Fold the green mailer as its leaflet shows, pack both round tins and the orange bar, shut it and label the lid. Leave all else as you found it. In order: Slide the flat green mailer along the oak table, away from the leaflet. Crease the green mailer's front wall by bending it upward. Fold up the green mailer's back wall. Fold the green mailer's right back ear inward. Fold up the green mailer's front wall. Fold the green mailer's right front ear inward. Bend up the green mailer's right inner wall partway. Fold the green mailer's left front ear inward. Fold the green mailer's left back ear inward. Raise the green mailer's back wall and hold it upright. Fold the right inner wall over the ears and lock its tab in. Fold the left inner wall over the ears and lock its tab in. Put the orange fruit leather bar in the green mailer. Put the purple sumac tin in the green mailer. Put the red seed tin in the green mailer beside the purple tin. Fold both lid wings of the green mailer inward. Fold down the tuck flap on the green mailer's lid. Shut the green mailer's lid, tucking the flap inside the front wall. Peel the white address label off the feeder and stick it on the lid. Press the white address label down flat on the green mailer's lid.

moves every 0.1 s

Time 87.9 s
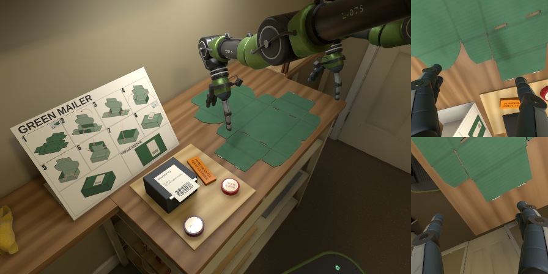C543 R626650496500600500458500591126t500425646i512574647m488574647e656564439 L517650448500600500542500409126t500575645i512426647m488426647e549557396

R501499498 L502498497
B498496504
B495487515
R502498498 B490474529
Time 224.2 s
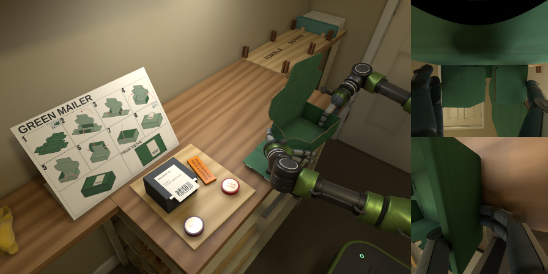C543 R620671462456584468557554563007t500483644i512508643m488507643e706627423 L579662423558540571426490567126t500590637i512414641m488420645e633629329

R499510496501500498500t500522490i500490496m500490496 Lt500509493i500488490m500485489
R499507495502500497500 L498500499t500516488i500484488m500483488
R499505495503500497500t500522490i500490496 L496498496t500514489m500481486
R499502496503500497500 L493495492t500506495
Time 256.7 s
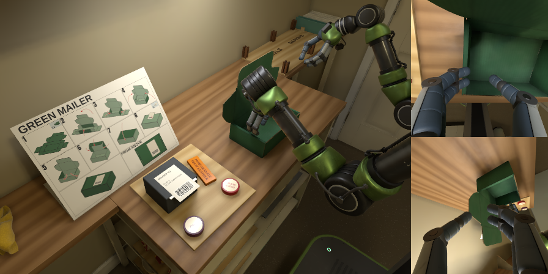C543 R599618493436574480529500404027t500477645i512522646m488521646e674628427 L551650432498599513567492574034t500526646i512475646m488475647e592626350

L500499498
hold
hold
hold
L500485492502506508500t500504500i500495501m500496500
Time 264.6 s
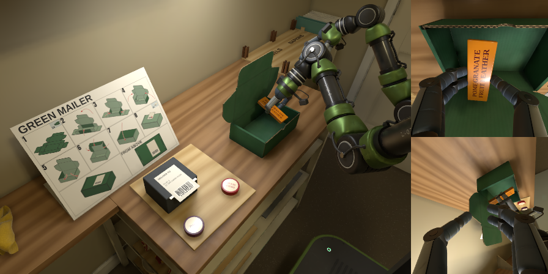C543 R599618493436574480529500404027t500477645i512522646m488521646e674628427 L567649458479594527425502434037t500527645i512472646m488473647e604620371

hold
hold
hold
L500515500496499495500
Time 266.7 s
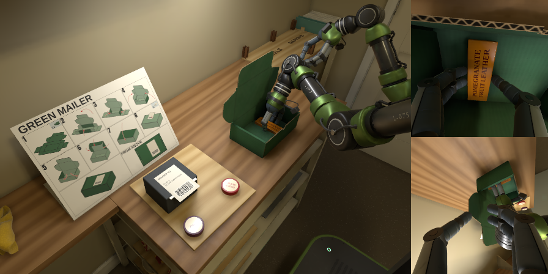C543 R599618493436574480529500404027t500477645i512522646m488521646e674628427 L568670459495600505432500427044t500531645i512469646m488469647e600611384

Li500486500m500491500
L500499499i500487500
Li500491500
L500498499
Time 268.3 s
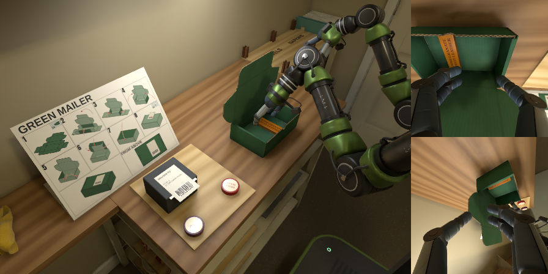C543 R599618493436574480529500404027t500477645i512522646m488521646e674628427 L555645439480595526426503432063t500540645i512460646m488461647e601625358

L456496427495495498500
L456496427495495498500
L455497427495496497500
L455498427495497497500
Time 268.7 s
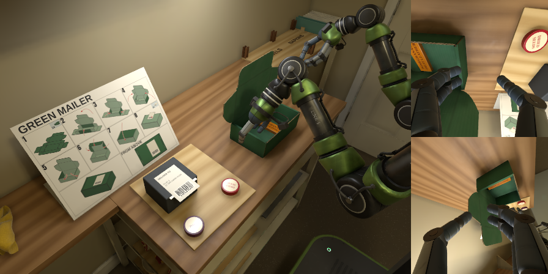C543 R599618493436574480529500404027t500477645i512522646m488521646e674628427 L539643412482596519430501428063t500541645i512460646m488461647e599628347

L455500427495498497500
L455501427495498496500
L454501428495499496500
L454502428495499496500
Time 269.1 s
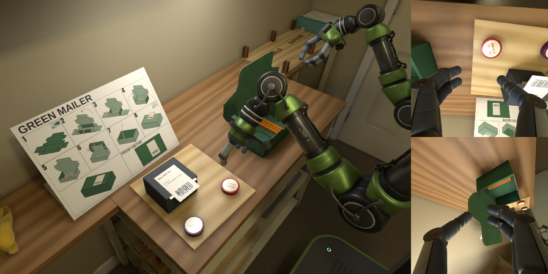C543 R599618493436574480529500404027t500477645i512522646m488521646e674628427 L524643389486598514432501427063t500541645i512460646m488461647e598629341

L454502428495500496500
L454502428495500496500
L454502428495500496500
L455505430495500496500
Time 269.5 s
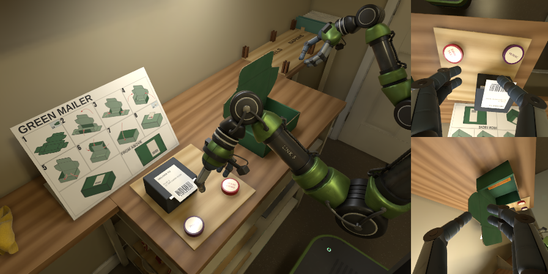C543 R599618493436574480529500404027t500477645i512522646m488521646e674628427 L510644369491599510432501427063t500541645i512460646m488461647e593628337

L463518441496500497500
L473531456497499498500
L484529474498499499500
L493518487
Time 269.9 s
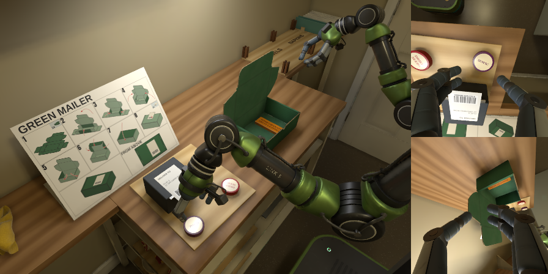C543 R598618493436574480529500404027t500477645i512522646m488521646e674628427 L498652350495600506432501427063t500541645i512460646m488461647e589628335

hold
hold
hold
hold
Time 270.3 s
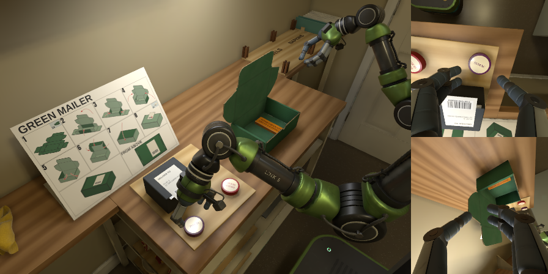C543 R599618493436574480529500404027t500477645i512522646m488521646e674628427 L497653349495600505432500426063t500541645i512460646m488461647e589628334

L501512499t500505500i500496500m500495500
L502525498
L503534497
L503535497
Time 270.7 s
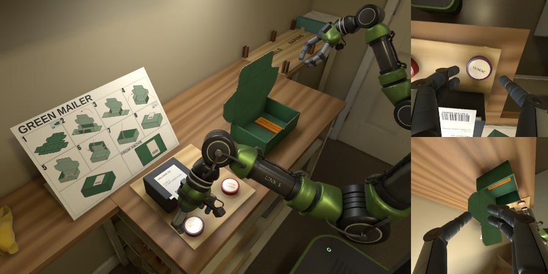C543 R599618493436574480529500404027t500477645i512522646m488521646e674628427 L498661349495600505432500426071t500545645i512456646m488456647e591628334

L502530498
L502524499
L501515499
hold
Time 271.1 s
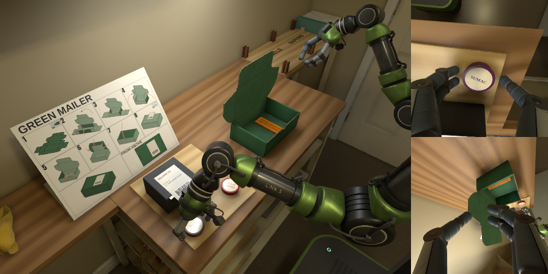C543 R599618493436574480529500404027t500477645i512522646m488521646e674628427 L498668349495600505432500427072t500545645i512456646m488456647e593629333

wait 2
L501500500
hold
Lt500491500i500509500m500508500
Lt500488500i500512500m500512500
Lt500488500i500512500m500512500
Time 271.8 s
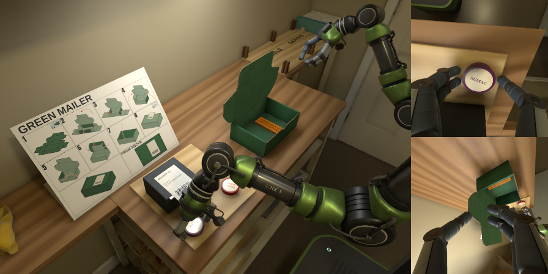C543 R599618493436574480529500404027t500477645i512522646m488521646e674628427 L498669349495600505432500427061t500539645i512461646m488462647e594629333

Lt500488500i500512500m500512500
Lt500499500i500500501m500501500
Lt500497499i500501500m500503499
Lt500493498i500504499m500506498
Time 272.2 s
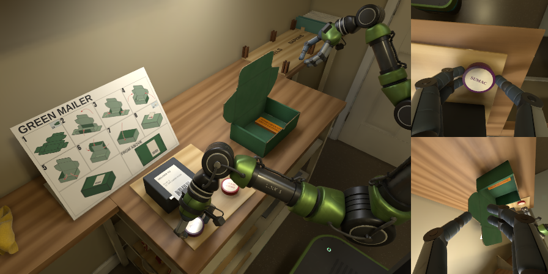C543 R599618493436574480529500404027t500477645i512522646m488521646e674628427 L498669349495600505432500426053t500535646i512466647m488465647e593629333

Lt500491498i500505499m500507498
L501500499m500507499
Lt500491499i500507500m500509499
L501498499
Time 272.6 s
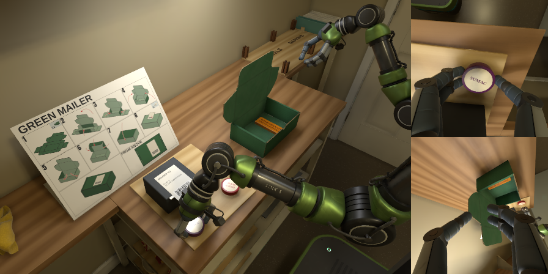C543 R599618493436574480529500404027t500477645i512522646m488521646e674628427 L498669349495600505432500426051t500534645i512466646m488465647e593629333

L501494499
L501481499
L500463500
L502446503
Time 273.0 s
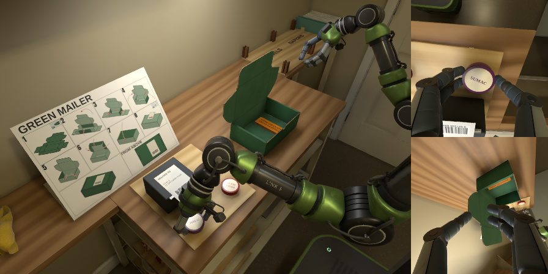C543 R598618493436574480529500404027t500477645i512522646m488521646e674628427 L498662348495600505432500426051t500534645i512466647m488466647e593629333

L506436508
L515441521501501501500
L527458539502501503500
L537477554503501504500
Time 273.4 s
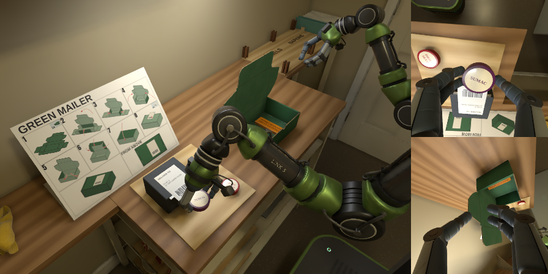C543 R598618493436575480529500404027t500477645i512522646m488521646e674628427 L503645356493600506432500427051t500534645i512466647m488466647e590628336

L543489563504500504500
L545495566505500504500
L545497568505500504500
L545498568505500504500
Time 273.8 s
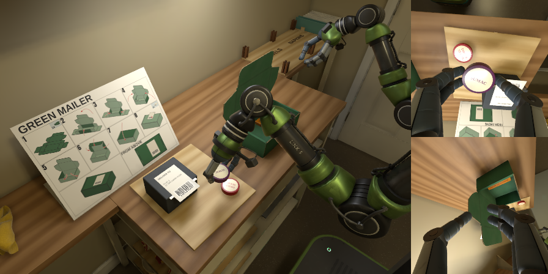C543 R599618493436574480529500404027t500477645i512522646m488521646e674628427 L517643378488599511432499427051t500534645i512466647m488466647e596629338

L545498568505500504500
L544499568505501504500
L542499569505501504500
L538500569504501503500
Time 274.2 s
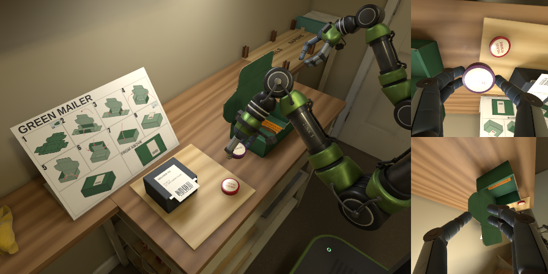C543 R599618493436574480529500404027t500477645i512522646m488521646e674628427 L529643397483597515431499427051t500534645i512466647m488466647e599629342

L535501570504501503500
L531502570504501503500
L529503571504502502500
L526503571503502502500
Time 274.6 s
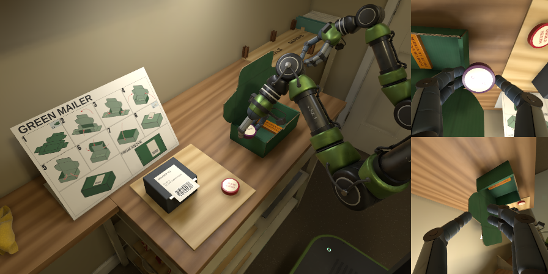C543 R599618493436574480529500404027t500477645i512522646m488521646e674628427 L540644420480596519431500428051t500534645i512466647m488466647e598626352

L525503571503502501500
L523507567
L521514561501500499500
L516515547500500499500
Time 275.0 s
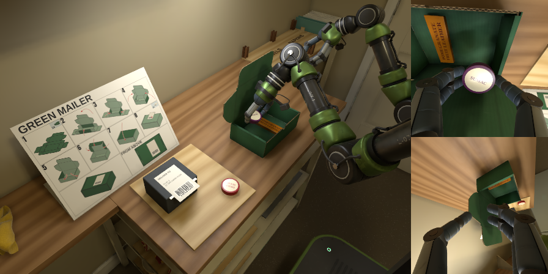C543 R599618493436574480529500404027t500477645i512522646m488521646e674628427 L548647445480596520430500429051t500534645i512466647m488466647e598621366

L510511528
hold
hold
hold
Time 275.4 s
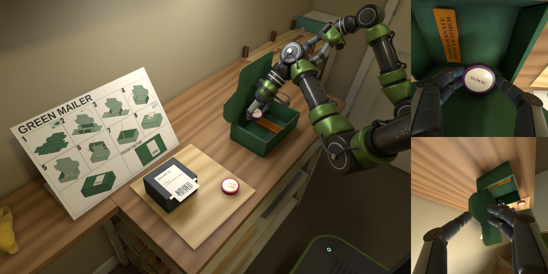C543 R599618493436574480529500404027t500477645i512522646m488521646e674628427 L550649450480596520430500429051t500534645i512466647m488466647e598619371

hold
hold
hold
L500515499496499496500
L500531500492498492500
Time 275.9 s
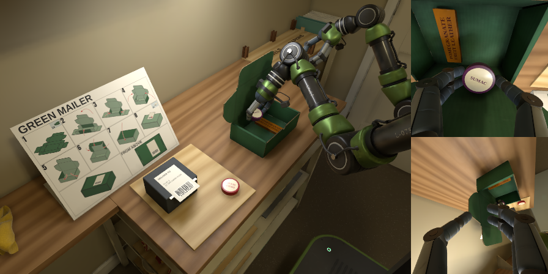C543 R599618493436574480529500404027t500477645i512522646m488521646e674628427 L550649450480596520430501429051t500534645i512466647m488466647e597619372

L499545501488498488500
L499550501488497487500
L499543500491498490500
L500531499
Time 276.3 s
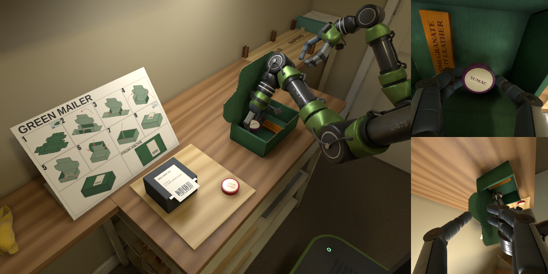C543 R599618493436574480529500404027t500477645i512522646m488521646e674628427 L550665450493600506432500427051t500534645i512466647m488466647e594614378

L500517498
hold
hold
hold
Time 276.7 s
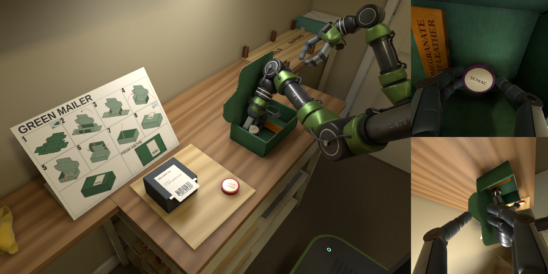C543 R599618493436574480529500404027t500477645i512522646m488521646e674628427 L550670450495600505432500427051t500534645i512466647m488466647e593614379

hold
Lt500493499i500505499m500506500
Lt500498500i500502500m500502500
Lt500501500i500499500m500499500
Lt500502500i500498500m500498500
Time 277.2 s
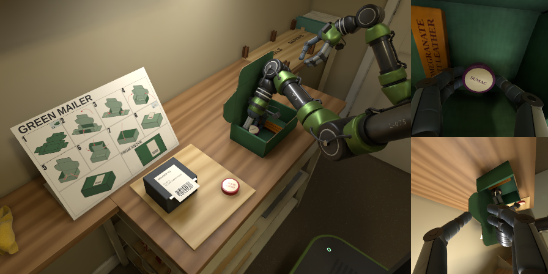C543 R599618493436574480529500404027t500477645i512522646m488521646e674628427 L550670450495600505432500427053t500535646i512466647m488465647e593614378

Lt500503500i500496500m500497500
Lt500504500i500495500m500496500
Lt500509500i500491500m500492500
hold
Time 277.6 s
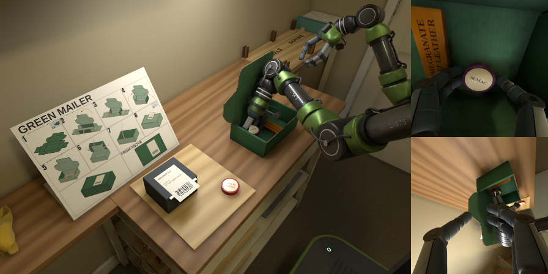C543 R599618493436574480529500404027t500477645i512522646m488521646e674628427 L550670450495600505432500427060t500538646i512462647m488462647e593614378

hold
hold
L500498499i500499500
L500495499
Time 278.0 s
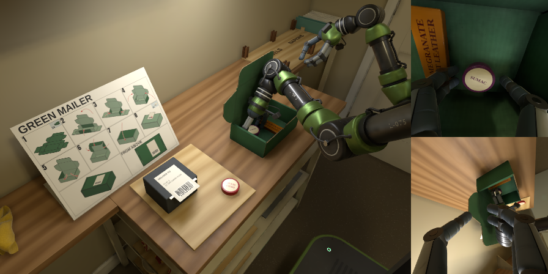C543 R599618493436574480529500404027t500477645i512522646m488521646e674628427 L550670450495600505432500427072t500545646i512456647m488456647e593614378

L500488499
L501475498503501503500
L501461497507502507500
L502448495511503511500
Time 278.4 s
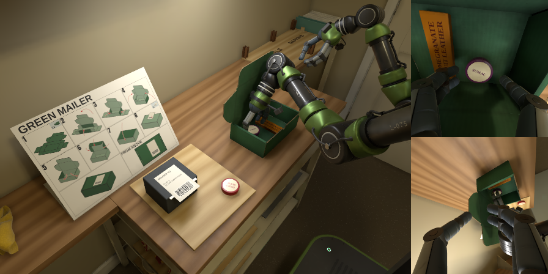C543 R599618493436574480529500404027t500477645i512522646m488521646e674628427 L550661450491599509431500428072t500545646i512456647m488456647e594615377

L500441490513504513500
L495449471511504511500
L487462451507505507500
L481477433502505503500
